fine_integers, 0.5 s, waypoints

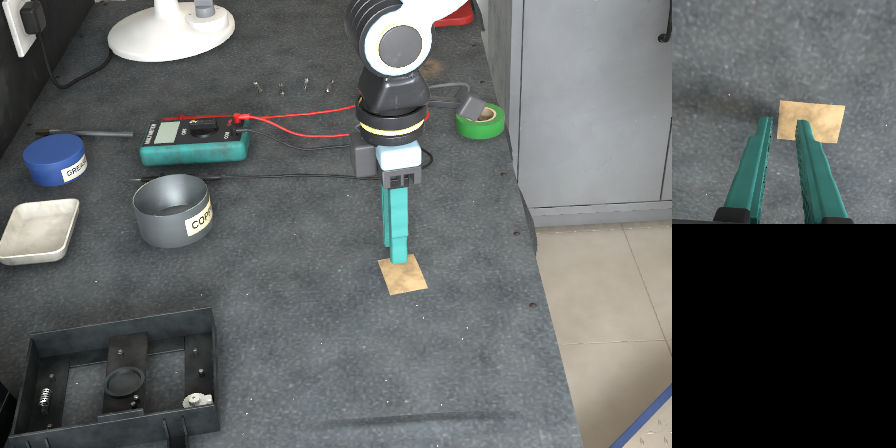R 567 -346 23, 2 -1 -100, 55 84 0, 20. Camera 1116 213 618, -52 -62 -58, -72 69 -9
56690,-34616,2315,8931,29853,-115,2041

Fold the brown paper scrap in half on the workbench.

56788,-34700,1834,9023,30049,-23,2037
